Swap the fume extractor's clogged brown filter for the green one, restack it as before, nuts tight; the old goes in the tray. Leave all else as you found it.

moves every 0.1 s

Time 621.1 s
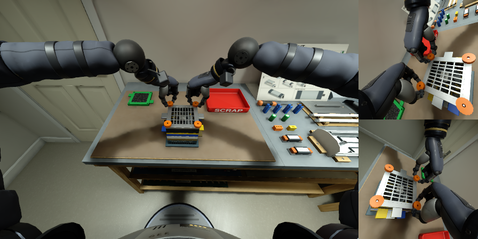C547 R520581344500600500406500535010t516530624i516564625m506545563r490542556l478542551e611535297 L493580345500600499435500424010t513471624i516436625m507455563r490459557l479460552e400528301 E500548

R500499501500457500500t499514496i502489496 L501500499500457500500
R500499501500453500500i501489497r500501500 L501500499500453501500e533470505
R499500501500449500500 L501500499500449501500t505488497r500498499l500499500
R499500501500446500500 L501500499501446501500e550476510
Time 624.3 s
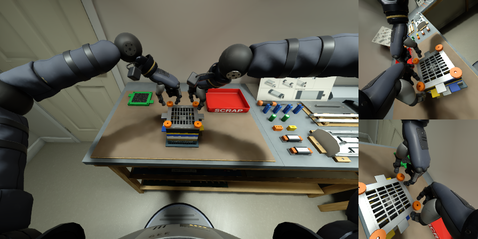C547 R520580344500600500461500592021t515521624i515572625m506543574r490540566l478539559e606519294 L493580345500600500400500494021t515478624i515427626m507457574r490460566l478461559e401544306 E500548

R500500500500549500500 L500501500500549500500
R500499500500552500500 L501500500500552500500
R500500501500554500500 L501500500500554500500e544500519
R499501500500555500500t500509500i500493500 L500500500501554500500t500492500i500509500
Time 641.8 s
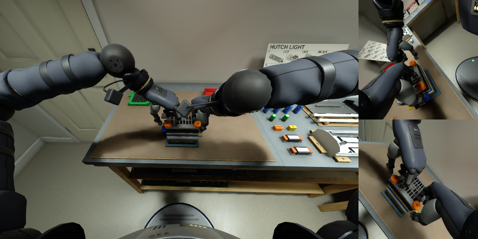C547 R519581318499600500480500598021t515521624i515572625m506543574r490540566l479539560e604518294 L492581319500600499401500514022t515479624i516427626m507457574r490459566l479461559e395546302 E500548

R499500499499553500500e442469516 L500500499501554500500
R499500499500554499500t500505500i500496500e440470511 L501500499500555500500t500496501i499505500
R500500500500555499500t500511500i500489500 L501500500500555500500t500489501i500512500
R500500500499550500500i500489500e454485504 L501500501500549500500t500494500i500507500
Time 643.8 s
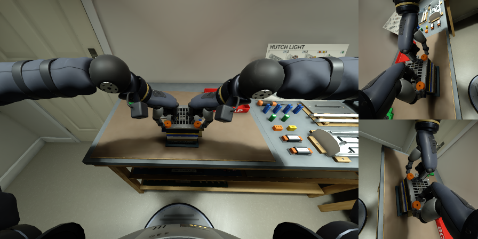C547 R519581318500600499423501564009t515530624i515565625m506545563r490542557l478541551e617528287 L492581319499600500413500450010t514471624i516437625m507455563r490458556l478458551e392535297 E500548

R499499500501459500500e503525508 L500500500500458500500e520471506
R499500500501458500500 L500500499500458500500
R499500500500456500500 L500500499500456500500e537470513
R499500500500451500500 L500500500500451500500
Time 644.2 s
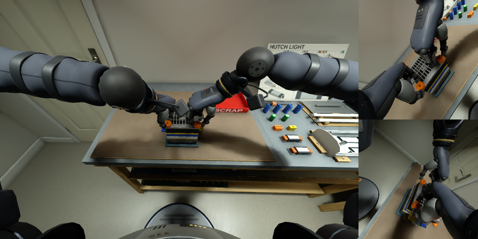C547 R519581318500600500400500499010t516530624i515564625m507545563r490542556l478541551e616538293 L492581319501600500468500405010t513471624i516437625m507455563r490457556l478458551e403523300 E500548

R499500499500446500500 L500500500500446501500t505486496e557472516
R499500499500444499500 L501500500499445501500
R499500499500444499500e458506531 L501500500499445501500e557477507
R499500499500444499500 L500500499499445501500e554473498
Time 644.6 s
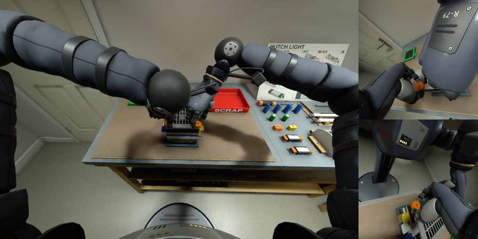C547 R519581318499600500432499426010t517530624i515564625m507545563r490542556l478541551e602544305 L492581319501600500546499411010t513471624i516437625m507455563r490457556l478458551e426512305 E500548

R499500499500451499500t499509498i501493498 L500499499500451501500t504491498i501508498e546473491
R499500499500472499500t499502500i500498500 L501499499500472501500t501498500i500502500
Rt500499500i500501500 Lt500501500i500499500
Rt499498500i500502500 L500500500499498500500t500502500i500498500
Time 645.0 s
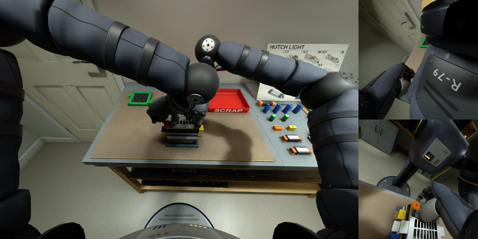C547 R519581318499600499471499404012t517528625i515565625m507545563r490542556l478541551e592545311 L492581319500600501580500441012t513472624i516435626m507455563r490457556l478458551e438505303 E500548

Rt499497500i500504500 Lt500504500i500497500
R500500499t499494500i500506500m500500501r500500501l500500501 L500500499t500505500i500495500m500500501r500500501l500500501
Rt499494499m500499505r500500503 Lt501505500i500495500m500501505r500501502l501502503
Rt499496500m500498507r500499503l501498505 Lm500500506r500502506l501502505
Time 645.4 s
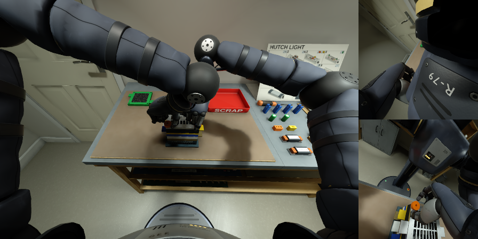C547 R519581318500600499471499404020t516523624i515571625m506544565r490542557l478541552e592545311 L493581319500600500581500441019t514477624i516430625m507456565r490458557l478459552e438505303 E500548

Rt499499500m500499507r500498507l500499503 Li499498500m499500506r500501504l500501503
Ri500501500m500500506l501498504 Lt501501500m499500506
R500500500500506500500r499500504l501498503 L500500500500507500500r500500502l500500502
R500500500500527500500r500500502l501499503 L500500500500528500500m500500503e481499496
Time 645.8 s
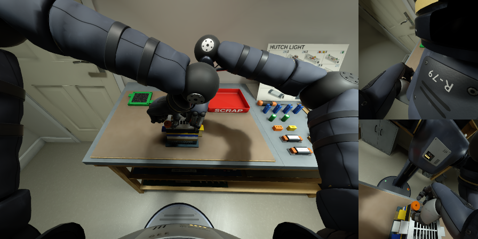C547 R519581318500600499468500405021t515521624i515572625m507543573r490540564l479539557e592545311 L493581319500600500578500438021t515479624i515428625m506456573r490459562l478460556e438505303 E500548

R500500500500546500500m500500501r500500502 L500500499500546500500r500500502
R501499499500554500500e543494473 L500499499500553500500m500500501r500500502l500500502
R501499499500555500500l500500501 L500499499500554500500e446515492
R500499500500555500500 L499500499500555500500r500500502
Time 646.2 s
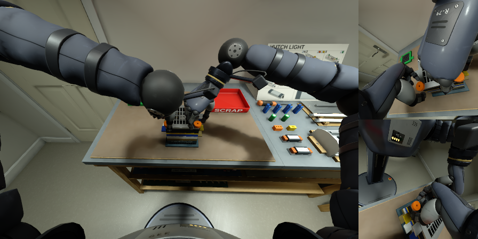C547 R519581318501600500417500444021t515521624i515572625m507543574r490540566l479539559e609542300 L493581319500600500524500403022t515479624i515428626m506456574r490459564l478460558e419509300 E500548

R499499500501553501500e529482470 L499500500500553500500e444527488
R499499500501548501500e520474473 L499500500500548499500r500501501l501501501
R500499499500544501500 L500500500500544499500
R500500499500542501500 L500500500500542500500
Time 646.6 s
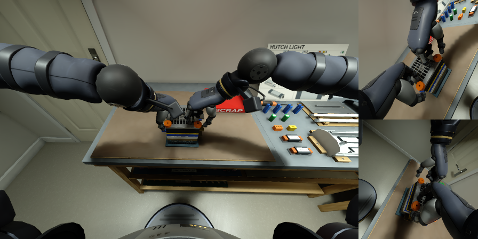C547 R519581318500600500403500525021t515521624i515572625m507543574r490540566l479539559e618533289 L493580319500600500443500418022t515479624i515428625m506457574r490460566l479461560e398521296 E500548

R500500500500541500500e497474491 L500500501500541500500
R500500501499541500500 L500500501499540499500
R500500500500541500500 L499500501499541499500e492534507
R500500500500542500500e479488515 L499500501500542500500e499546516
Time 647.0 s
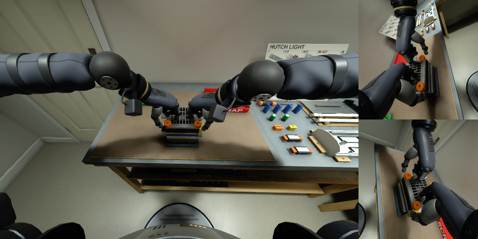C547 R519581318500600500436500576021t515521624i515572625m507543574r490540566l479539559e614522288 L493580319500600499406500466022t515479624i515428625m506457574r490460566l479461560e391533296 E500548

R499500501500544501500 L499501501501544500500e510545520
R499500501500548501500 L500501501500548500500
R499499500500551500500 L500500500500551500500
R499500499499554500500e442472517 L500500499500553500500
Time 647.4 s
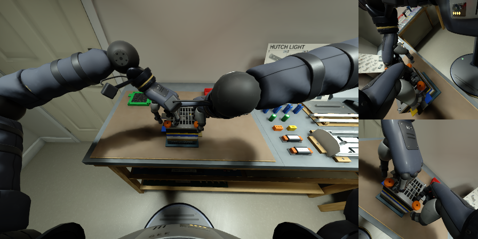C547 R519581318499600501501499600021t515521624i515572625m507543574r490540566l479539559e598514296 L492580319500600500406500535022t515479624i515428625m506457574r490460566l479461560e398548304 E500548

R499500499499555500500t500506500i500495500e441474512 L500500499500555500500t500495500i500506500
R500500500499555499500t499511500i500489500 L501500500500555500500t500491500i500509500
R500501500499548499500t500508500i500492500e455486504 L501500501500548500500t501495500i501505499l500500499
R500501499500528499500t500504499i500497499r500500499l500501500 L501500500501527500500t500498500i500504500l500499500
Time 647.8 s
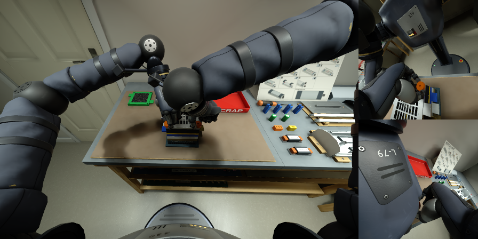C547 R519581318500600501572500570010t515529625i515566626m507543574r490540566l479539559e575505300 L493580319500600499459501591012t515472624i515434626m506457574r490460566l479461559e416551314 E500548

Rt501507498i501493498m500500498r500500497l500501498 L500500499501508501500t500499500i500505499
Rt502512496i502488496m500500497l501500497 Lt500494499i501509498m500500498r500499498l500500499
Rm500500497r500500497l501500497 Lt501489497i502513496m500500497r500500497l500500497
R500500499499493501500t501511497i502486496m500500497r500500497l501501498 L500500500500493500500t501488497i502513496m500500497
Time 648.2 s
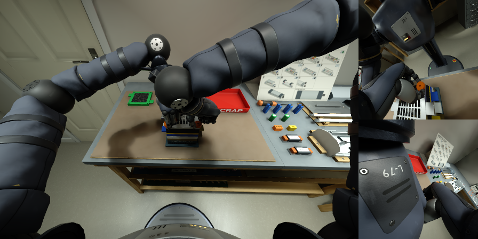C547 R519581318501600501577499564009t516531624i516565625m507543571r490540563l479539557e573504300 L493580319500600500466500594010t515471624i515436625m506456572r490460564l479461558e418551315 E500548

R500499499499472501500t500508498i501490498m500500497r500500497l500500498 L500500500500473500500t501488497i502514496m500500497r500500497l501499497e476497490
R500499500500454500500t499505499i500493499m500500497r500500497l500500498e540506492 L500500500501454500500m500500497r500500497
R500499499501447500500t499504499i500494499m500500497r500500497l500500498 L500499500501446500500i502514496m500500497l501499498
R500499499500446500500t500506499i501493498m500500497l500501498 L500500500500445500500t502487497m500500497r500500497l500500498
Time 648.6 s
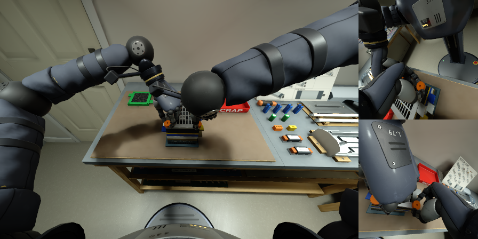C547 R519581318500600500529500596009t516530624i515566625m507543567r490540559l479540554e588508297 L493580319499600500420499560010t515471624i515437625m506456569r491460561l479460555e405549309 E500548

R500500500500446500500t500507498i502491497m500500497r500501498l500501498e558527484 L500500500500446499500m500500497l500500498
R500500500500448500500t500509498i502489497 L500500500500447499500t502487496m500500497r499499497l500500498e471479475
R500499499500452500500t500505499i501495499m500501498l500501499 L499500499500451499500
R500499500500455501500t499504499m500501499r499502499 L499500499500455499500m500499497l500499498e489474484
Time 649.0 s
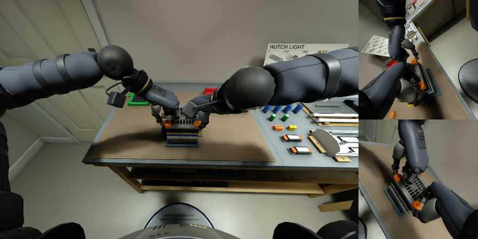C547 R519581318500600500453501588009t516530624i515565625m507544564r491541557l479541552e610520290 L492580319500600500401500486010t515471624i516437625m506456565r490459558l479459552e392541299 E500548

R500500501500457501500m500501500 L500500500500457500500
R500500500501458500500m500500501r500501500l500500501 L500500499500458500500r500499499l500499499
R500500500501459500500r500500501 L500500499500459500500
R500500501500459500500t499506499 L500500500500459500500e521470506
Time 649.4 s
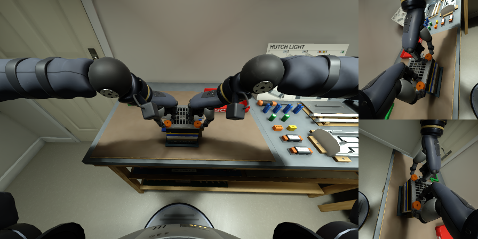C547 R519580318500600500410500543010t515529624i515565625m507544564r490542557l478541552e618531288 L492580319500600500429500430010t514471624i515437625m506455563r490459556l478458551e394531297 E500548

R500500501500458500500t500507499i501494499 L500500500500458500500t503487497r500498499
R500500500500455500500t500510497i501493498r500500499 L500500499500455500500
R500500501500450500500t499512497i501491498m500501499l500500499 L500500500499451501500e549471516
R499500501500446500500t499512496i501490497r500501499 L501500500499447501500
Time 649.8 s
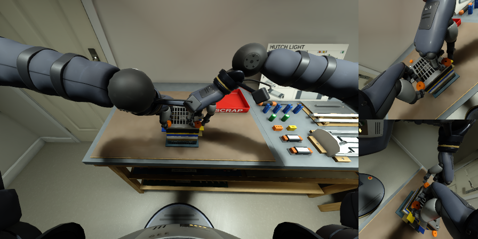C547 R519581318500600499403500477010t517530624i516564625m507544564r490542557l478541552e614540296 L492580319501600500488500401010t514471624i515437625m506455563r490457556l478458551e409519302 E500548

R499500500500445500500t498514496i501489497r500501499 L501500499500445501500
R499500500501445500500i502488497m500500499e459508530 L500500499500445501500e557476505
R498500500501444499500i502488496 L500500499499445501500e553475498
R498500499500453499500t499508498i501493498 L501500499500453501500t503492498i501508498e543481495
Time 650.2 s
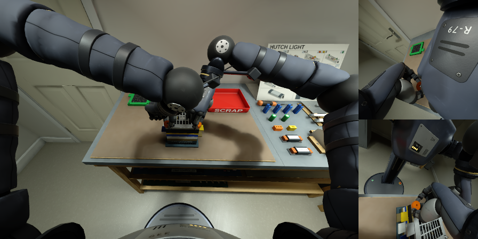C547 R519581318499600500451499413009t517530624i516564625m507545563r490543556l478541552e597544308 L492581319501600500565500424010t514471624i515437625m506455563r490457556l478458551e432508304 E500548

R498500499500474499500t500501500i500499500 L501500499500474501500t500499500i500501500
Rt500499500i500502500m500500501 L501500499499492500500t500501500i500499500
Rt499498500i500503500 Lt500502500i500498500
Rt499497500i500504500 L500500499t501504500i500497500
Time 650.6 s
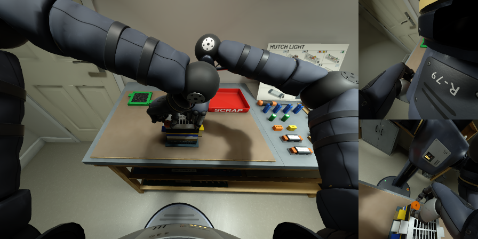C547 R519580318499600499471499404013t518527625i516565625m507545563r490543556l478541552e592545311 L492580319500600501581500441013t513473624i515434626m506455563r490457556l478458551e438506303 E500548

R500500500t498495499i499506500m500500502r500499501l500499501 Lt501506500i500494500m500500502r500501501l500501501
Rt498495499m500499505r500500503l501499504 Lt501505500i500494500m500501506r500501502l500500503
Rm500499507r500498505l501499503 Lt501503500m500502507r500502506l500501504
Rt499498500i500502500m499499507r500499503l501498503 L500500500m500501507r500501504l501503504
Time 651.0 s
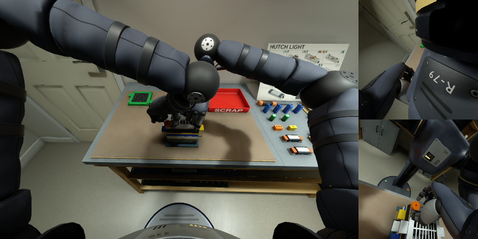C547 R519580318500600500472500404021t516522624i515571625m507544569r490542560l478540554e592544311 L493580319500600500581500441021t514478624i515428626m506456568r490458559l478459554e438506303 E500548

Rm499500505r500497504l501498503 Lm500500505r500501507l501502505
R500500500500508500500r500498504 L500500500500508500500m500500502
R500500500500529500500m500500502e524498488 L500500500500529500500m500500502r500501503e480499497
R501500500500547500500r500500502l500500501 L500500500500547500500r500500501l500500501
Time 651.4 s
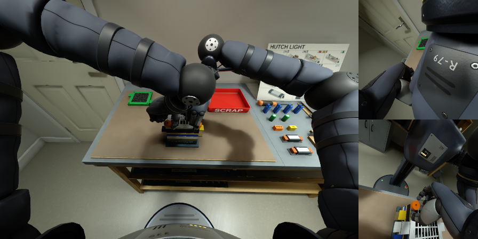C547 R519581318500600500454500411022t515521624i515573625m506544573r490539564l479538557e596544309 L493581319500600500567500426022t515479624i515427626m506457573r490460565l479461559e434506303 E500548

R501499499500554500500e542493473 L500499499500554500500r500500501l500500501
R500499499500556500500r500501501l500501501 L500500499500555500500e446516491
R499499500500555500500 L499500499500555500500
R500500500500553501500l500501501e528482470 L499500499500553499500
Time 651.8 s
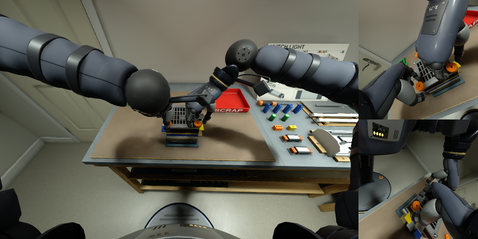C547 R519580318501600500403501474022t515521624i515573625m506543574r490540565l479539559e613540297 L493580319499600500491500400022t515479624i515427626m506457574r490460566l479461559e412513300 E500548

R500500500500548501500e520475473 L499500500500547499500
R500499499500543501500 L499500500500543500500
R500499499500541501500 L500500500500542500500e472522489
R500500500500541500500 L500500501500541499500
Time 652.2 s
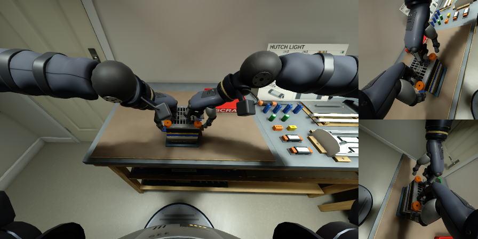C547 R519580318500600500409500541022t515521624i515573625m506543574r490540566l479539559e618530287 L493580318499600500430499429022t515479624i515427626m506457574r490460566l479461559e395524295 E500548

R500500500500541500500 L500500501500540499500
R499500500500542500500 L500500501500541500500e493538509
R499500500500544500500e475480513 L500500501500543500500e500551519
R499500501500546500500 L499501501499546500500e511547521
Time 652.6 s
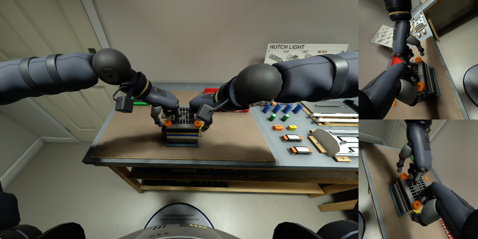C547 R519580318500600500451500587022t515521624i515573625m506543574r490540566l479539559e611520290 L493580319500600500401500483022t515479624i515427626m506457574r490460566l479461559e392540298 E500548

R499500501500549501500 L499501501500550500500
R500500500500552500500 L500501500500553500500
R500500499499554500500 L501500499500554500500
R499500500499555500500t500507500i500493500e442480514 L501500500500554500500t500493500i500509500e541506524
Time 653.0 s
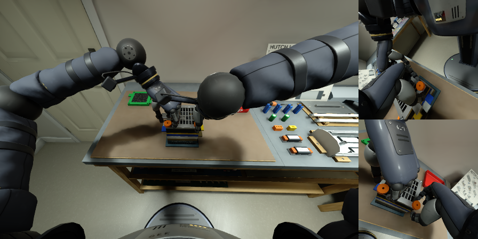C547 R519581318499600500525500597022t515521624i515573625m506543574r490540566l479539559e590509298 L493581319500600500418500557022t515479624i515427626m506457574r490460566l479461559e404551308 E500548

R499500500499556499500t499511500i500489500 L500500500501555500500t500498500i500503500
R500500499499545499500t500511500i501489500e457486502 L500500500501545500500t501493499i501507498m500500499r500500499l500500499
R500500498500523499500t500503499i500497499 L501500500500523500500t500496500i500507500m500499501r499500500l501500500
Rt501506498i501493497m500500497r500500498l500500498 Li499500500
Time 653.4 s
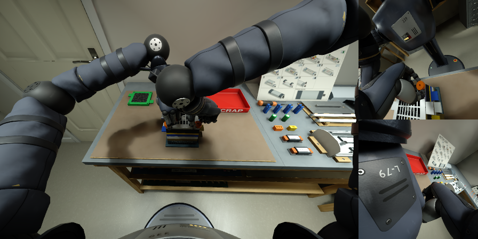C547 R519580318500600501577499564011t515529624i515566626m506543574r490540566l479539559e573503299 L493581319501600499466501594012t515472624i516434625m506457573r490460566l479461559e418552315 E500548

Rt502511497i502488496r500500497l501500497 Lt500501500
Rt501510497i502487496m500500497 Lt501495499i501505498m500500499r500500499l500500499
R499500499499489501500t500511497i501486496m500500497r500500497l501501497 L500500500500489501500t501490497i502511497m500500497r501500497l500500497
R500500499499468501500t500509498i501488497m500500497r500500497 L500500499501468501500t501487496i502513496e471497488
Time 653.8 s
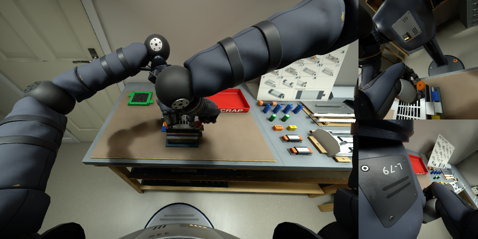C547 R519580318500600500573500568009t516530624i516566625m506544570r490540562l479539556e574503299 L493581319500600499461500592011t515471624i515435625m507456573r490460565l479461558e417552314 E500548

R500499499500451500500t500510497i502486496m500500497l500500498 L499500499501451500500t501488497m500500497r500500497l501500497
R500499499500445500500t499511497m500500497r500500497l500500498e553515489 L499499499500445500500t502487497i501512497m500500497r500500497e455493476
R500500499500445500500t499512497m500500497l500500498 L500499500500445499500m500500497r500500497l501499498
R500499499501446500500m500500497r500501497l500501498 L500500500501447499500t504487497m500500497r500500497l500499498
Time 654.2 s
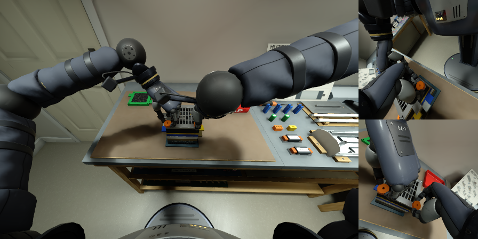C547 R519581318500600499505501600009t516530624i516565625m506544566r491540559l479540553e595510295 L493581319499600500408499538010t513471624i515436625m507456569r490460561l479461555e400549305 E500548

R500499499501448501500e553532482 L500500499500449499500t504489497i501510497m500500497r500500497l500500498e473476476
R501499500500452501500m500501498l500501499 L500500499500452499500t504494499i501506499m500500497l500500498
R501499500500455500500m500501498r499501499l500501499 L500500499500455500500t503495499i500504499m500500497r500499498l500499498
R501500501500457500500 L500500500500457500500t504493499i501505499l500499499
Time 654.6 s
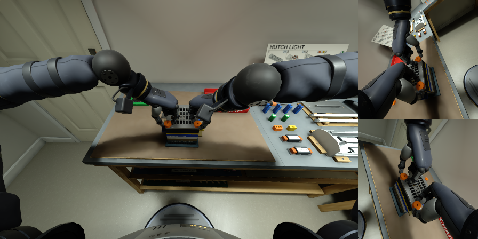C547 R519581318501600500436501577009t515530624i516565625m506544563r490541557l478541551e614523289 L492581319500600500406500467011t514471624i515436625m507456565r491460558l479460552e391539297 E500548

R500500501500459501500 L500500500500459500500t503492498i501507498m500499498l500499499e507476499
R500499501500459501500r500502499e509532505 L501500500500459500500t502494498i501506498r499499499e515470503
R500499501500458501500 L500500500500457500500t502495499i501505499r499498499
R500500501500457501500t500514496i501488497 L500500500500456500500t502493498i501507498e531472512
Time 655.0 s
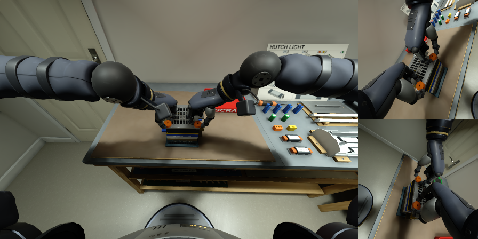C547 R519581318500600500403500525010t516529624i516564625m506545563r490543556l478542551e618535290 L492581319500600500443500418011t515471624i515436625m507455564r490458557l478459551e397528298 E500548

R500500501500453500500 L500500500499453500500t502491498i501508498
R499500501500449500500 L500500500499449500500t502490497i501509497e552471516
R499500501500446500500 L501500500500446501500t502489497i501511497m500500499
R499500501500445500500 L501500500500445501500t503488497i502512497l500499500e559477511
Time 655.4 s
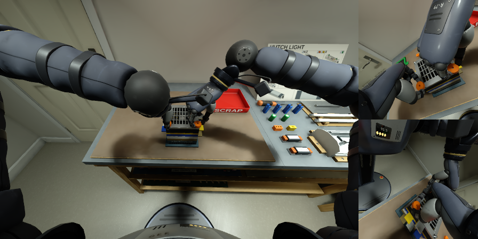C547 R519581318500600500412500453010t517529624i515564625m506544563r490543556l478542551e609544300 L492581319501600500515500401010t514471624i515436625m507455563r490457557l478459551e417516304 E500548

R498500500499444499500 L500500500500444501500e556474502
R498500500499444499500t498513496 L500500500499444501500e552473495
R498500500499459499500t499506499i501494499 L500500499499459500500t502494499i500505499e537479492
R498500499500481499500t499500500i500501500 L500499499500481500500t500500499i499500500l500501500
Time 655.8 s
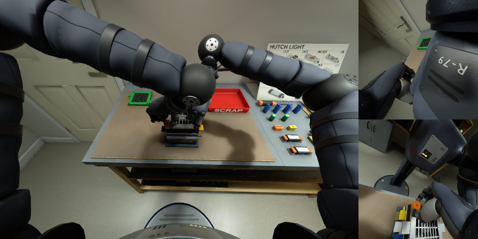C547 R519580318499600499468499405010t517529624i515565625m506544563r490543556l478542551e592546311 L492581319500600501578500438010t514471624i516436625m507455563r490457556l478458551e437506303 E500548

R498500499t500498500i500502500 Lt500502500i499498500
Rt499498500i500503500 Lt500503500i500497500
Rt499497500i500504500 Lt500503500i500496500
Rt499494500i500505500m500499503r500498502l500499502 Lt500505500i500495500m500501503r500501502l501500501
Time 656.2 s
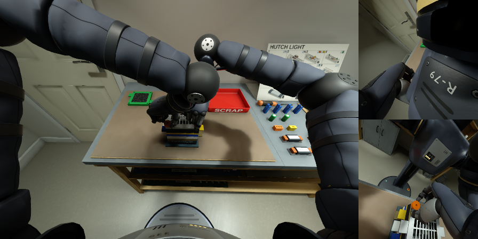C547 R519580318500600500472500404015t517526625i515568625m506545563r490543556l478542551e591546311 L492580319500600501581500441015t514474624i515433625m507455563r490457556l478459551e438505303 E500548

Rt499495500i500504500m500499507r500499504l500499503 Lt501504501i500496500m500502507r501503504l501503503
Rt499497500m500498507r500497504l501497504 Li500497500m500502507r500502506l501502505
Rt499499500i500501500m500500506r500499505l501499505 Lt501502500m499500506r500500504l500501503
Rt499500500m500501505r500500504l500500503 Lm499500505r500500503l500500502
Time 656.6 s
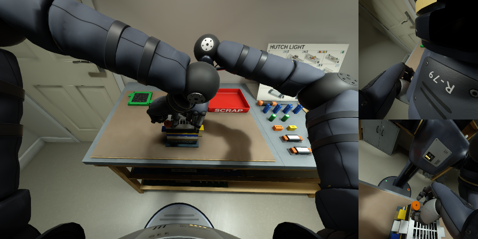C547 R519580318500600500472500404021t516521625i515572625m506543570r490540561l479539556e591546312 L492580319500600500581500441021t515478624i515428625m507457570r490459562l478461556e438505303 E500548

R500499500500514500500m500500502r500500504l500500503 L500500500500515500500m500500502r500500502l501500502
R500499500500537500500m500500502r500500502 L500500500499537500500m500500502r500500502l501501502
R501500499500551500500r500500502l500500502e542497477 L500500500500550500500r500500502l501500502e459506495
R500500499500554500500r500500502 L500500499500554500500r500500502
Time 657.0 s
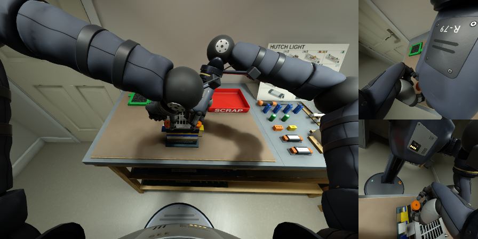C547 R519580318501600500432500427021t516521625i515572625m506543573r490541565l478539559e602545306 L492581319500600500546500411022t515479624i515428625m506457573r490459565l479462558e428507302 E500548

R500499499500555501500e540489469 L500499499500555500500l500500501e445517491
R500499500500555501500 L499500500500554500500l500500501
R500500500500551501500e526480471 L499500500500551499500
R500500499500546501500 L499500500500546499500
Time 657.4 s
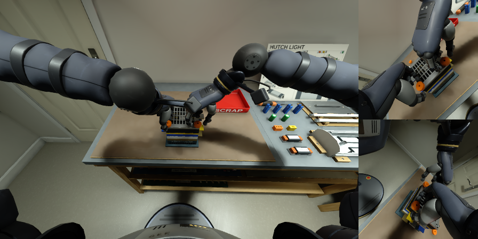C547 R519581318500600500400500499021t516521625i515572625m506543574r490540566l478540559e616539293 L493580319500600500467500406022t515479624i515428625m506457574r490459566l479461559e404517298 E500548

R500499499500543500500e509475482 L499500500500543499500e465525488
R500499499500541500500 L500500500500541500500
R500500500500541501500 L500500500500540500500
R500500500500541501500 L500500500500541499500
